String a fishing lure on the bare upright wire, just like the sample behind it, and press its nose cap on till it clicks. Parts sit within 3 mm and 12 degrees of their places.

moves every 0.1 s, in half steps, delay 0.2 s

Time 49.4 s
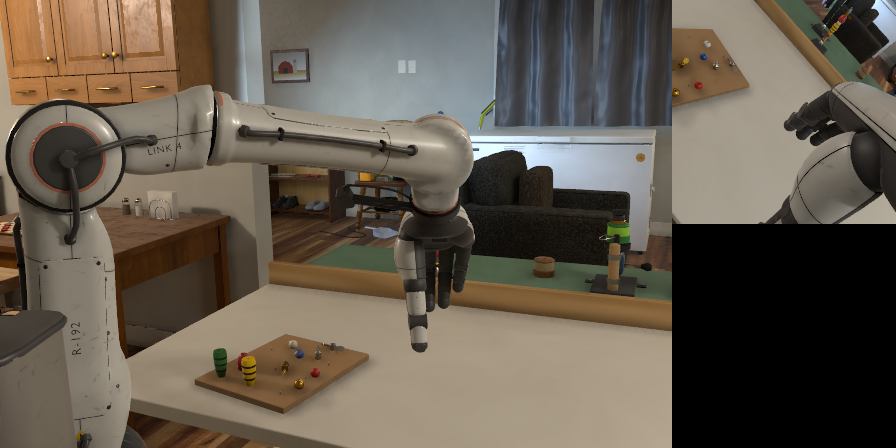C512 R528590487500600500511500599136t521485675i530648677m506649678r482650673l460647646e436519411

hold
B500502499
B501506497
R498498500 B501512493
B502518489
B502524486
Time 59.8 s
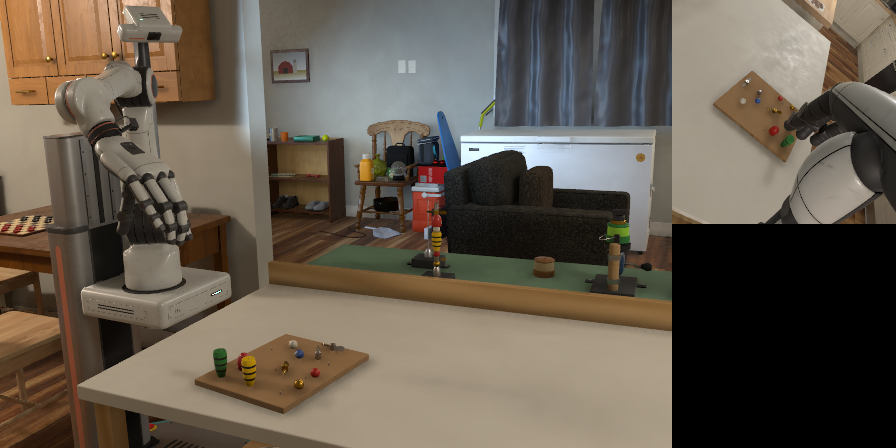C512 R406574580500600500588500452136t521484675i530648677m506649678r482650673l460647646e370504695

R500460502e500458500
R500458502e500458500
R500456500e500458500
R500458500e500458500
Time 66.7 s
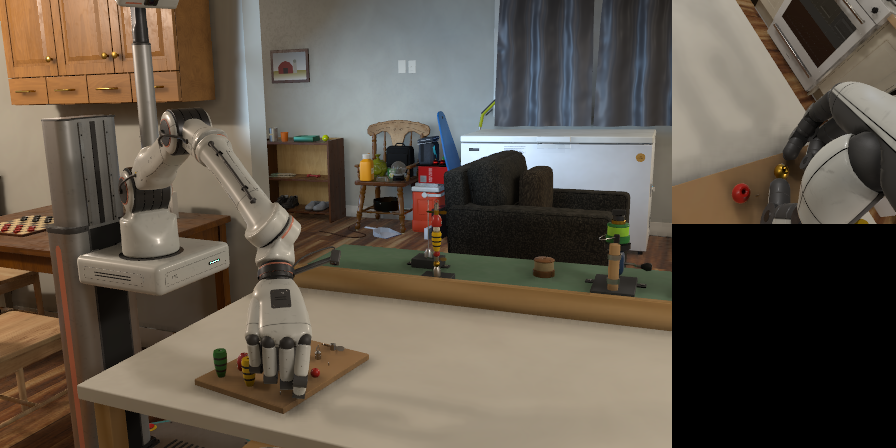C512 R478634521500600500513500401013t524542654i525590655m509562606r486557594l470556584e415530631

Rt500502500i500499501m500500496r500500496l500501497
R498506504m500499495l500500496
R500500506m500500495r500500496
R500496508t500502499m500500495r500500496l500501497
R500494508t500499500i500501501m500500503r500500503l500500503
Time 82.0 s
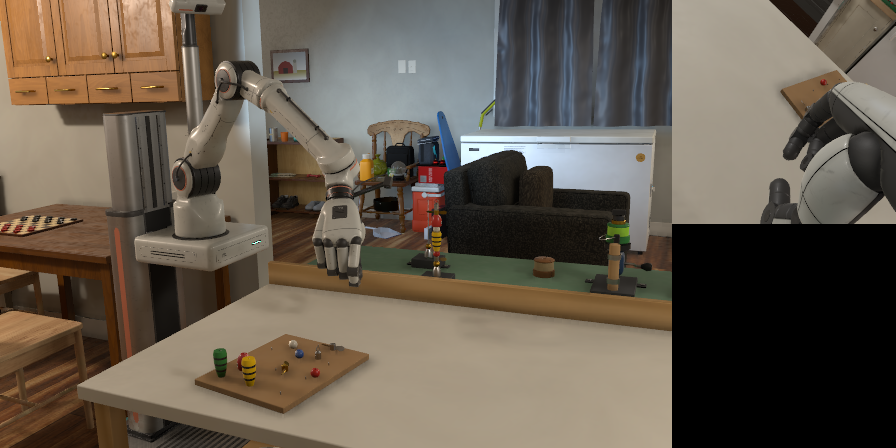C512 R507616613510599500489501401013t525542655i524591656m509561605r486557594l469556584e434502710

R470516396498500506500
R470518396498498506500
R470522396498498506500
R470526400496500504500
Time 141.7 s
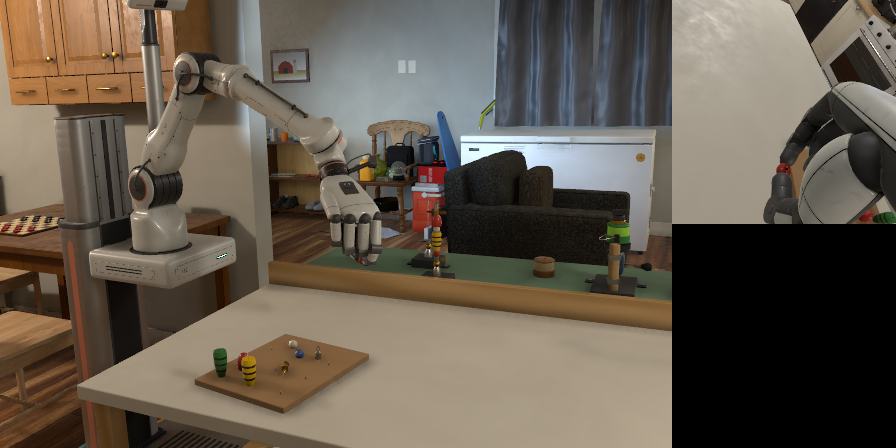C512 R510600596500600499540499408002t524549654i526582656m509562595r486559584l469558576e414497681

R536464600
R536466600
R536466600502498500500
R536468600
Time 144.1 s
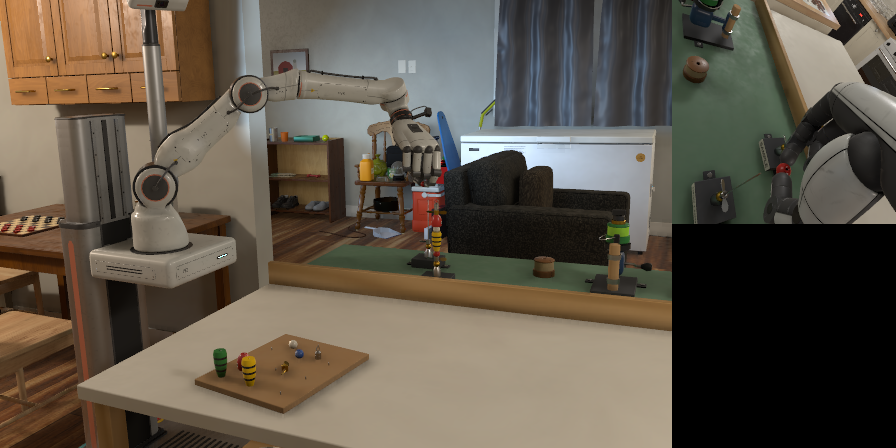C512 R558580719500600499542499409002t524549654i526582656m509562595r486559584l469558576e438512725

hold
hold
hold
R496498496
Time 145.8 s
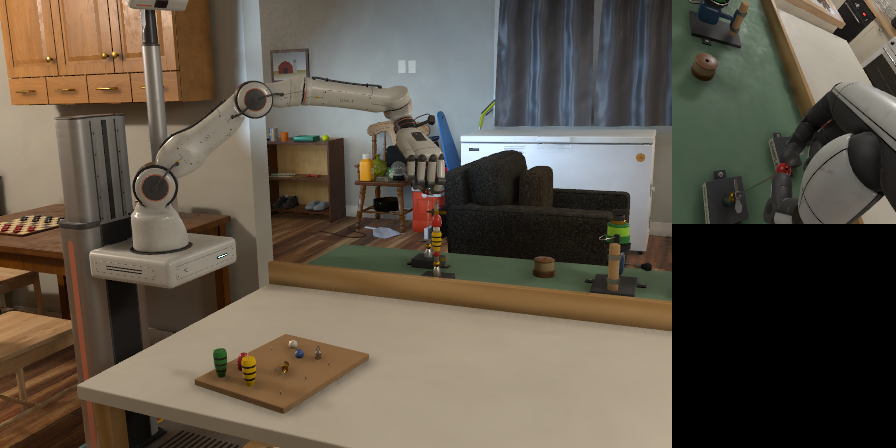C512 R561586721500600500543500409002t524549654i526582656m509562595r486559584l469558576e441516726

hold
hold
R498516498
R496536498
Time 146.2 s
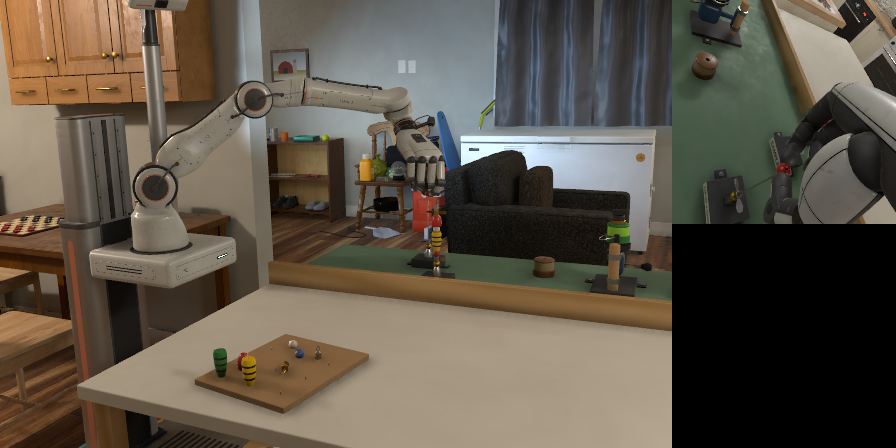C512 R561586720500600500543500409002t524549654i526582656m509562595r486559584l469558576e441516726

R496556498502500498500
R496562498504500492500
R496558498508500482500
R494548498512500472500
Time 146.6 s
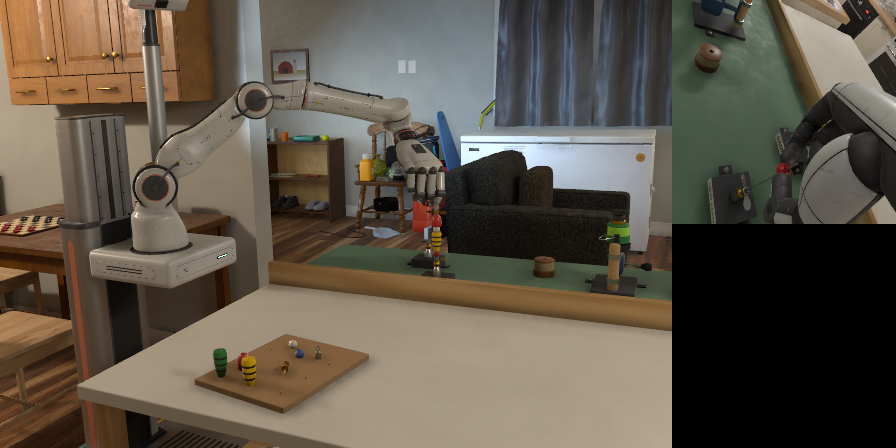C512 R561594720500600500543500410002t525549654i526582656m509562595r486559584l469558576e441516726

R492540496516500468500
R492542496516500468500
R494544498514500470500
R494542498512500476500
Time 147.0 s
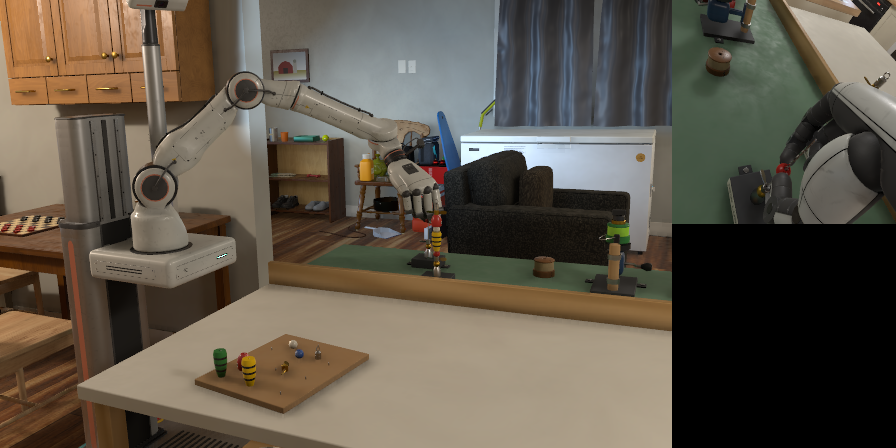C512 R561606721517598508543500410002t525549654i526582656m509562595r486559584l469558576e436509724

R494538498508500486500
R496530500
R498516500t500502500i501497499m500500499r499501499
hold
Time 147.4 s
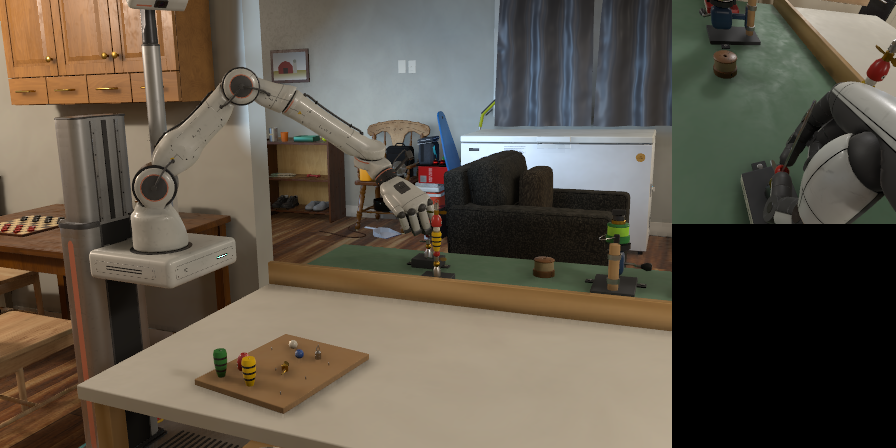C512 R562616721533593516543500410001t525550654i526581656m509562595r486559584l469558576e433506722

hold
Ri500498499
Rt500501500
R496500498i500499500
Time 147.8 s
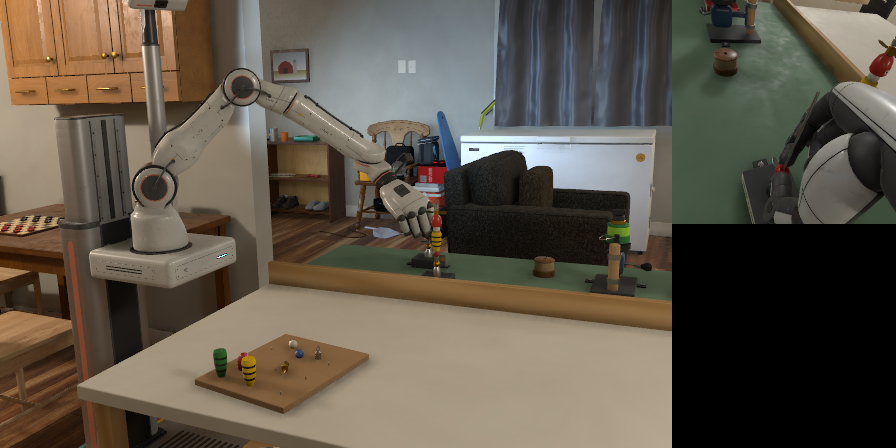C512 R562617721534593516543500410001t525550654i526581656m509562594r486559584l469558576e434507722

Rt500499500i500501500
R494500498t500498500i500502500
R494500498t500497500i500503500
R494496498t500497500i500503500
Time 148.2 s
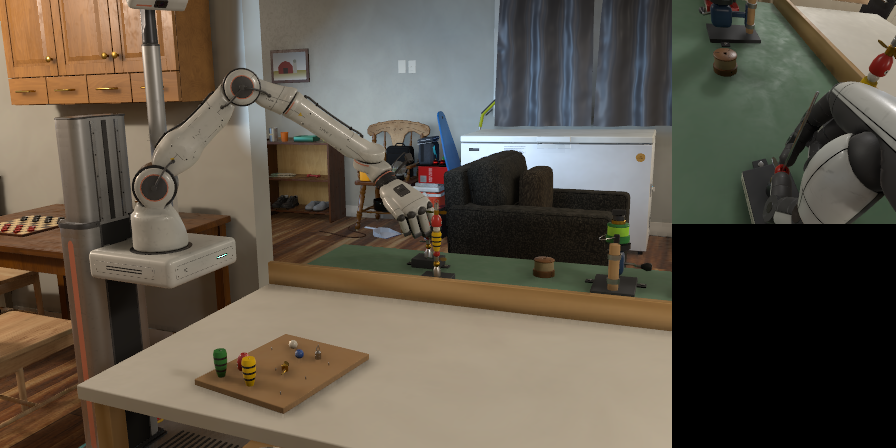C512 R562617721534593516543500410001t525549654i526581656m509562594r485559584l469558576e434507722

R492494496t500495500i499507500m500500502r500499502l500500501
R478490486t499491500i498511500m500499506l500499502
R462486472t499493500m500500508r500500503
R444482450500502500500m500500508r500500503l500500502
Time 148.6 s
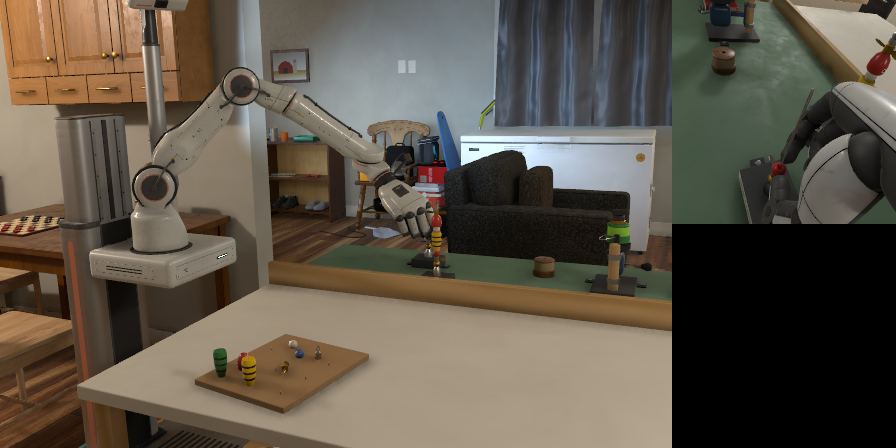C512 R561617720533593516543500410007t525545654i526585656m509562594r486559584l469558576e433506722

R434482430500504502500m500500505l501500502
R432484416500506504500m500500503r500500503l501500502
R434488412498508504500m500500502r500500503l501500502
R438490410498508506500r500500503l500500502
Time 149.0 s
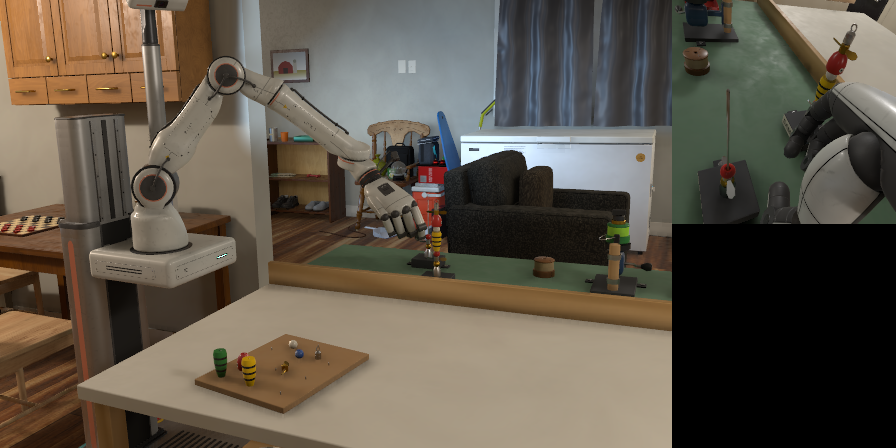C512 R548614708533593515541500409018t524538654i524595656m509562604r486559588l469557580e425499718

R438490408498508506500r500500503l500500502
R442490406498508506500r500499502l500500502
R442490406496510506500r500499502l501500502
R444492404496510506500l501499501
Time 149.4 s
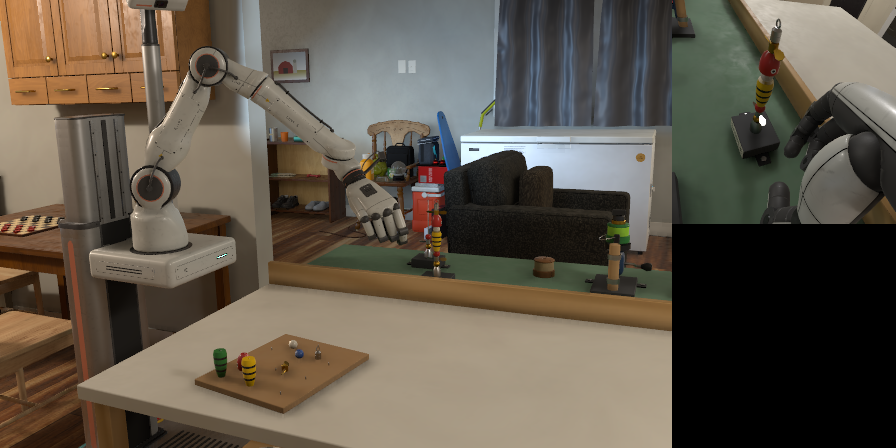C512 R535612689531594512536500407018t524538654i524595656m509562605r486559592l469557582e416493711

R444494404496510506500r500499501l501499501
R446494404498510508500l501499501
R446494402498510508500
R448494402496510506500
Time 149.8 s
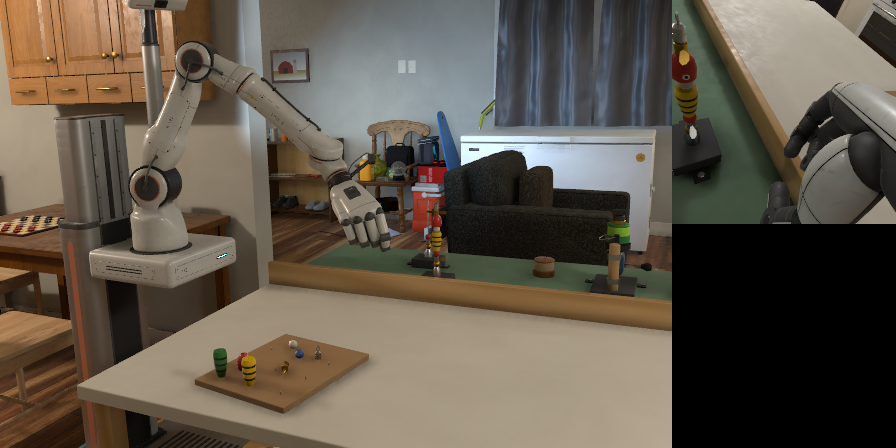C512 R523611668528596509529500404018t524538654i524595656m509562605r486557594l470556584e409490706

R448496402496512506500
R450494404496512508500
R450496404498512508500
R450496400498512508500
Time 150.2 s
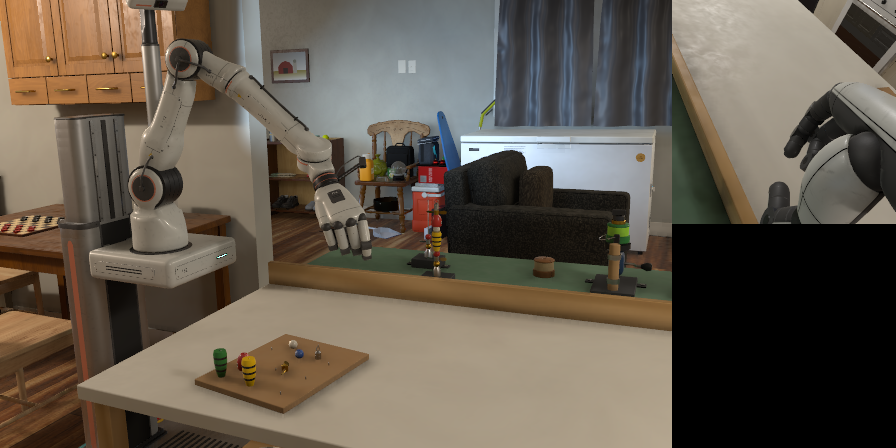C512 R511610647524597506522500402018t524538654i524595656m509562605r486557594l470555584e405488701

R450498402496512506500
R452496402496510506500
R452496402496510508500
R454498402498512508500
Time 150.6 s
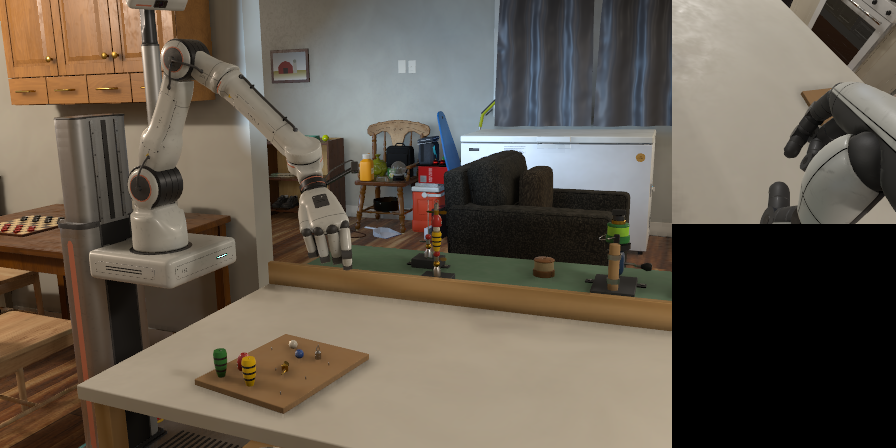C512 R502610628520598504515501401018t524538654i524595656m509562605r486557594l470555584e404489695

R452500402498512506500
R452500400498512506500
R452500400496512508500
R456500402496510508500
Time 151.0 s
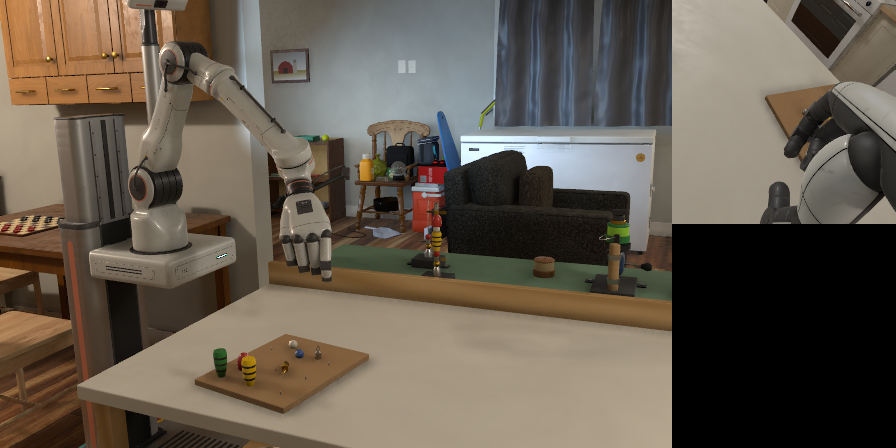C512 R490610604514599502506501400018t524538654i524595656m509562605r486557594l470555584e404490688

R456500402498510506500
R454502402498510506500
R454502400498510506500
R456504402498510506500
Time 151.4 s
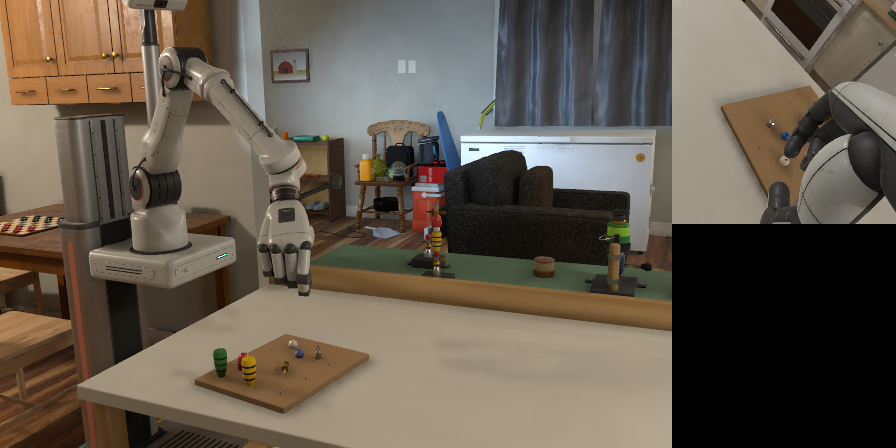C512 R479611582509600501499501400018t524538654i524595656m509562605r486557594l470555584e405494679

R456504400496510506500
R456504400496510506500
R456506402498508506500
R458508402498508506500
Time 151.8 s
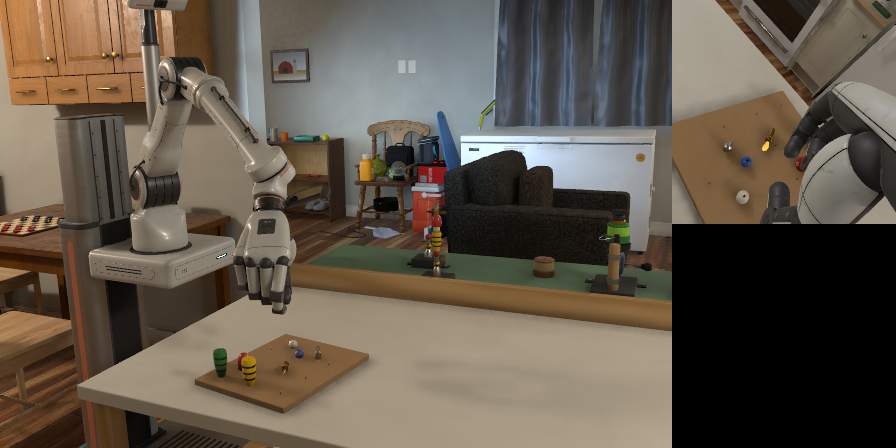C512 R469612561505600501492501400018t524538654i524595656m509562605r486557594l470555584e407500668

R458512400498508504500
R460514406496506504500
R464518414496504502500
R474520438
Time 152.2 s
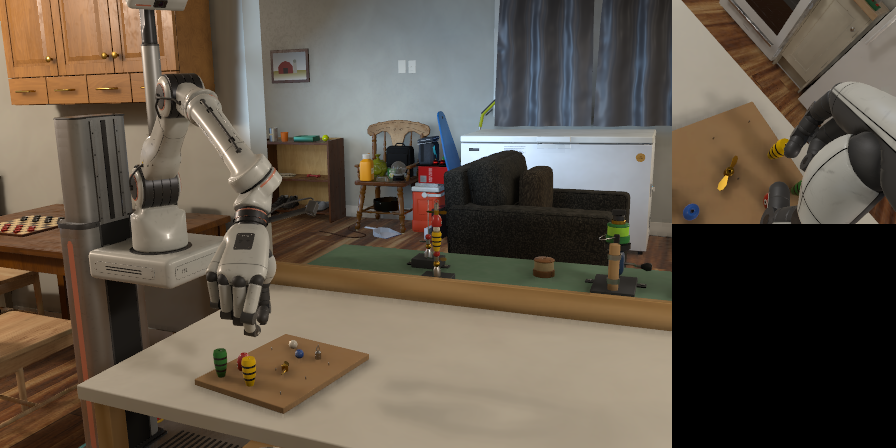C512 R459614539501600501486502401018t524538654i524595656m509562605r486557594l470555584e408510655

R484522462498502500500
R496512486
R500502498
R500496502496500500500
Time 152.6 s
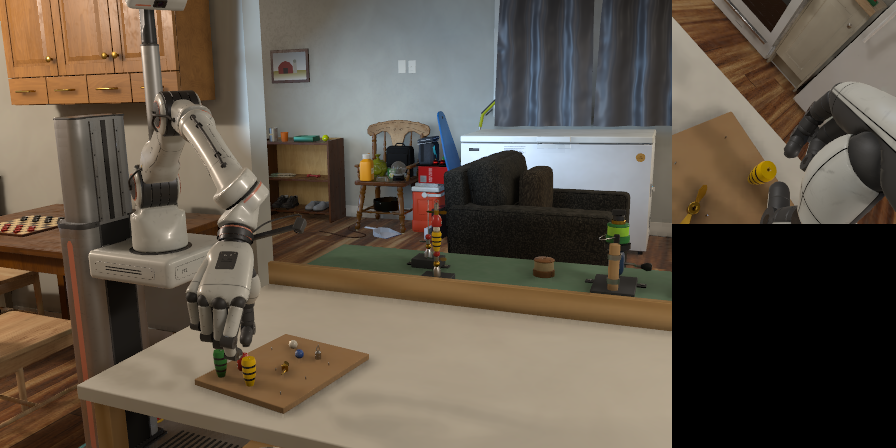C512 R454619527500600502485502401018t524538654i524595656m509562605r486557594l470555584e408520646

hold
hold
hold
hold
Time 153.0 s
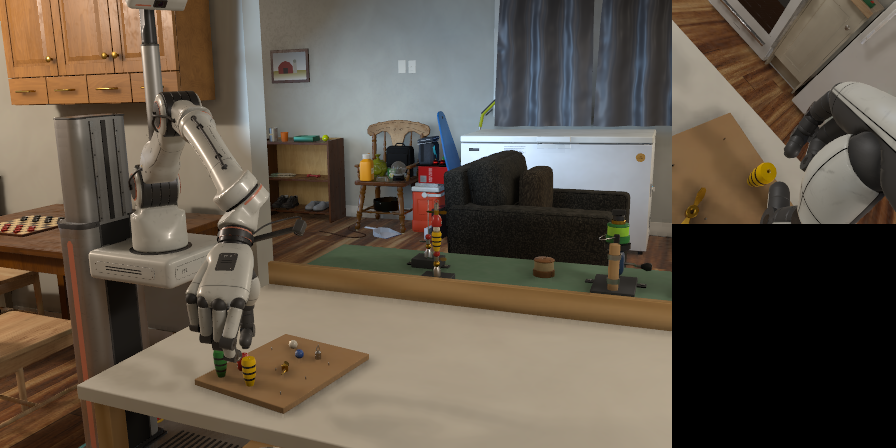C512 R454619527500600500484500401018t524538654i524595656m509562605r486557594l470555584e408520646

R500498504
R502498506
hold
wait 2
R506508500
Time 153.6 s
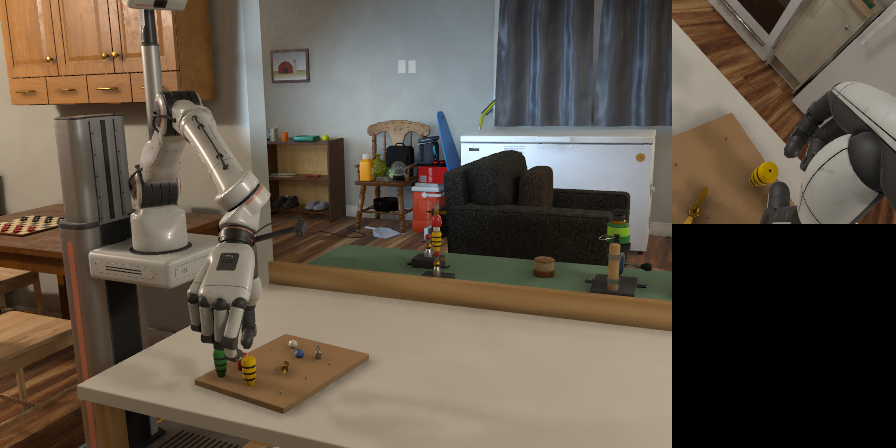C512 R455619527500600500484500401018t524538654i524595656m509562605r486557594l470555584e408520646

R512520500
R510530500
R504526502
R500522502
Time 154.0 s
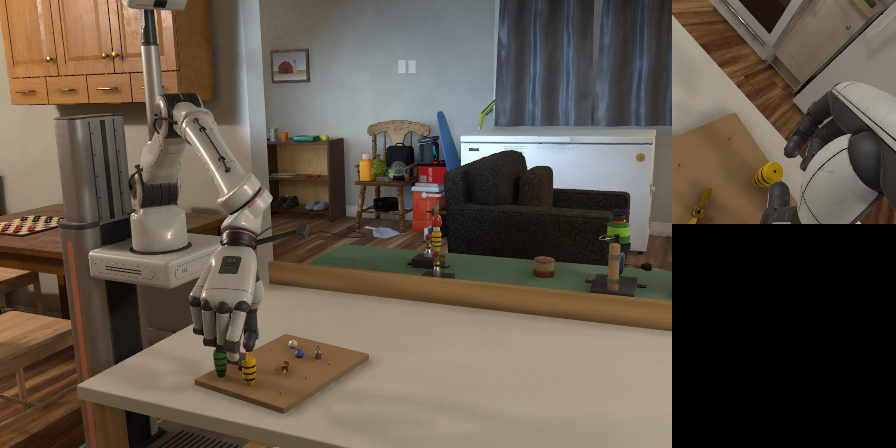C512 R456622527500600500484500401018t524538654i524595656m509562605r486557594l470555584e409522645

R500516504
hold
hold
R498496502
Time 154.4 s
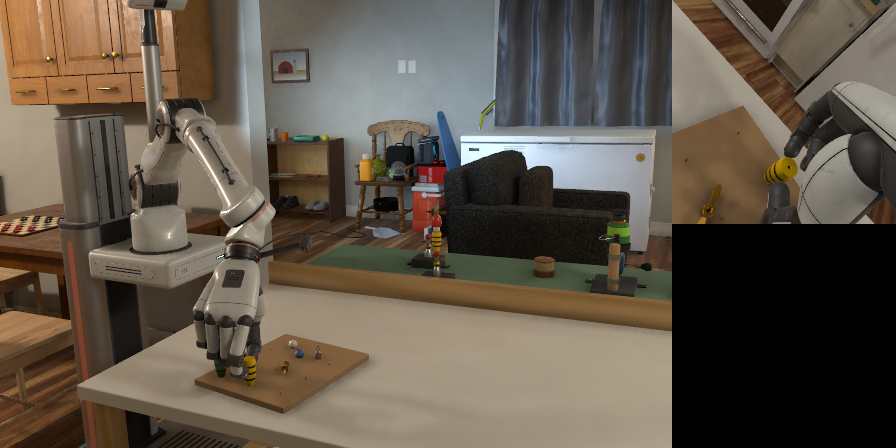C512 R457627527500600500484500401018t524538654i524595656m509562605r486557594l470555584e410524644

hold
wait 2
Rt500505500i500496500
hold
R500498500i500496500
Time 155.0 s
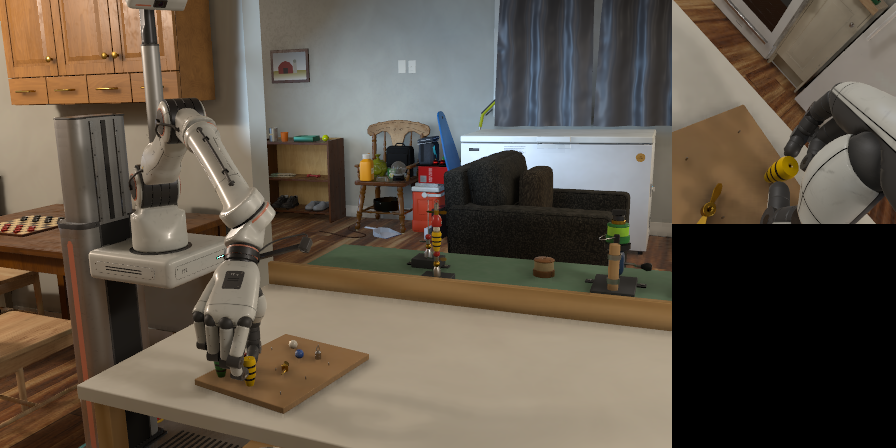C512 R456628527500600500484500401018t524539654i524595656m509562605r486557594l470555584e410524644

Ri500496500
R500498502t500501500i500496500
Rt500502500i500495500
Rt500503500i500495500
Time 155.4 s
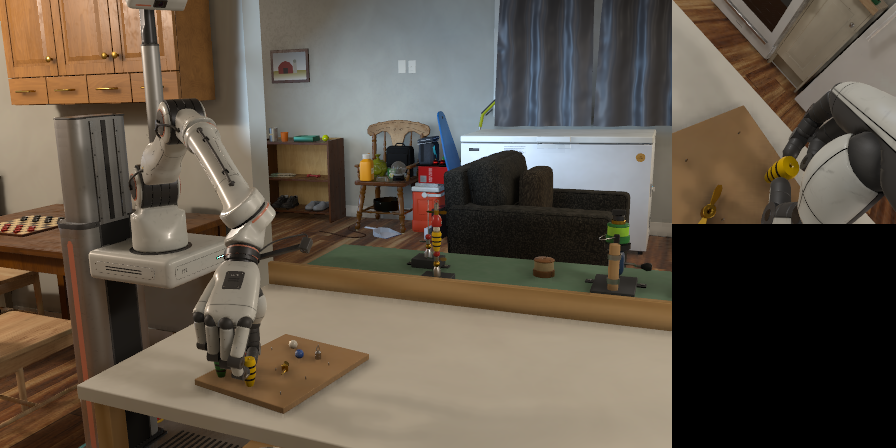C512 R457628527500600500484500401011t524543654i525590656m509562605r486557594l470555584e410525644

Rt500503500i500495500
Rt500499500i500499500
Rt500501499i500499499m500500497r500501497l500500498
Rm500500495r500500496l500500496
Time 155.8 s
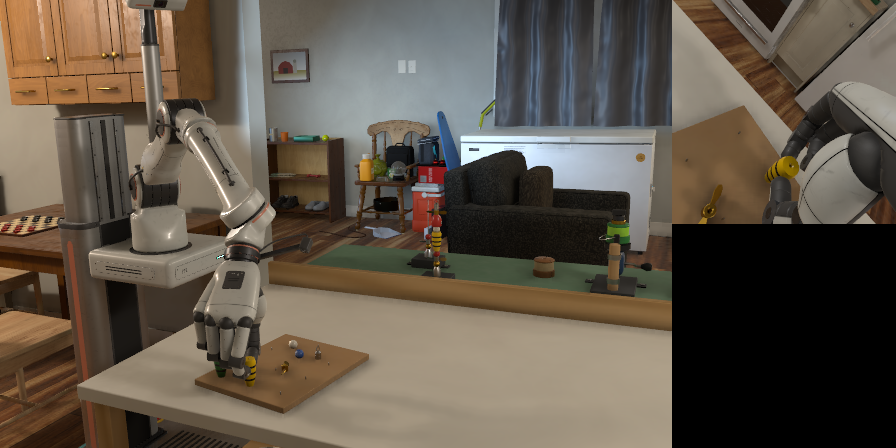C512 R457628527500600500484500401007t524545655i525586657m509562605r486557594l470555584e410525644

Rt501503499i501497499r500500496
Rm500500496r500500496l501501497
Rm500500497r500501497l501501497
Ri500498499m500500497r500501497
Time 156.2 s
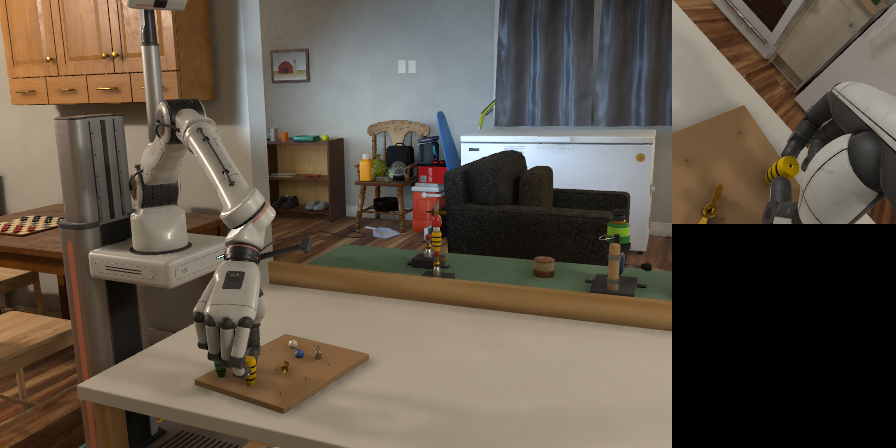C512 R457628527500600500484500401007t524545654i525586657m509562601r486557590l470556581e410525644

Rr500501498
R500496502
R500494502
R498490502
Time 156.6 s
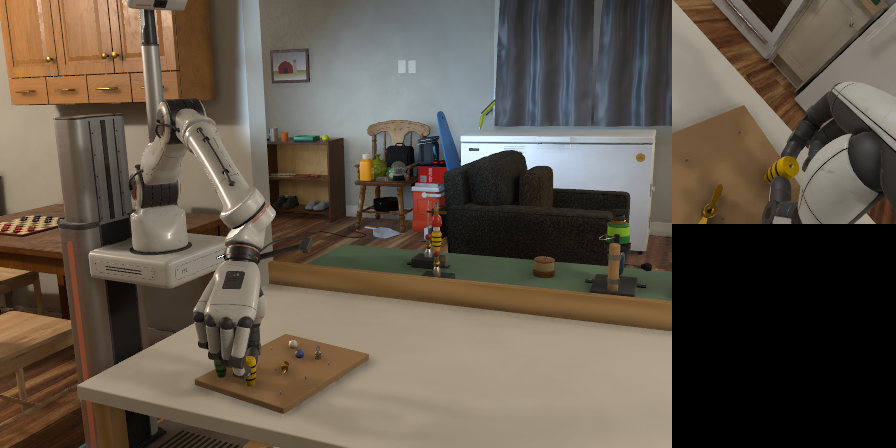C512 R457628527500600500484500401007t524545654i525585657m509562597r486558587l470557578e410525644

R498486502
R498482504
R500478504
R500480502
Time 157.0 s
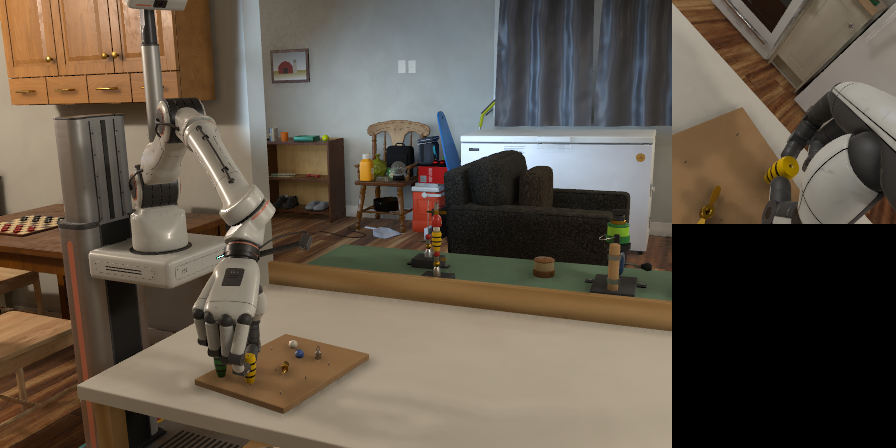C512 R457626527500600500484500401007t524545654i525585657m509562597r486558586l470557578e410524644

R500488502
hold
hold
R508486520
